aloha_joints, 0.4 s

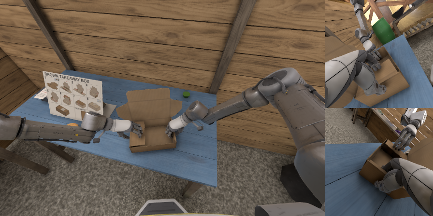R joints 71 41 -123 84 -10 18 65, 530 -98 32, 1 0 -100, -12 99 0, 3, tips 19 51 132, 25 70 134, 6 70 136, -11 69 131. L joints 57 59 -107 99 4 17 46, 503 142 86, 2 -28 -96, -10 96 -28, 55, tips 13 -16 134, 25 -86 135, 7 -89 136, -11 -86 131. Torso joints 869. Base. Camera 134 -3 764, 64 -3 -76, -5 -100 0
[0.991, 1.030, -1.860, 1.725, 0.067, 0.302, 0.811, 0.53, 0.013, -0.016, 0.134, 0.025, -0.086, 0.135, 0.007, -0.089, 0.136, -0.011, -0.086, 0.131, 1.239, 0.715, -2.149, 1.458, -0.168, 0.321, 1.127, 0.03, 0.019, 0.051, 0.132, 0.025, 0.070, 0.134, 0.006, 0.070, 0.136, -0.011, 0.069, 0.131, 0.869, 0.000, 0.000, 0.000]

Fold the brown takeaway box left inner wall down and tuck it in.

[1.043, 1.003, -1.919, 1.702, 0.055, 0.286, 0.839, 0.45, 0.014, -0.021, 0.134, 0.025, -0.081, 0.135, 0.007, -0.081, 0.135, -0.011, -0.081, 0.131, 1.241, 0.713, -2.151, 1.457, -0.167, 0.321, 1.129, 0.00, 0.025, 0.089, 0.107, 0.022, 0.045, 0.124, 0.006, 0.063, 0.133, -0.012, 0.064, 0.130, 0.869, 0.000, 0.000, 0.000]
